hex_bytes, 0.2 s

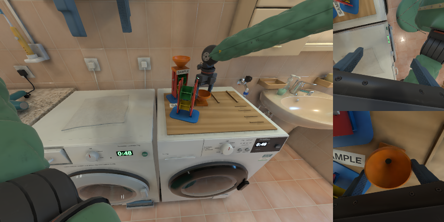R 213 324 580, 0 100 0, 88 0 48, 96. L -112 3 262, 0 100 0, -35 0 -94, 110. Head 21 37. Camera 1243, 0 61 79, 100 0 0

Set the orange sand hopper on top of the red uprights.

7FF8068018007F88027E9800800800800800800004800800
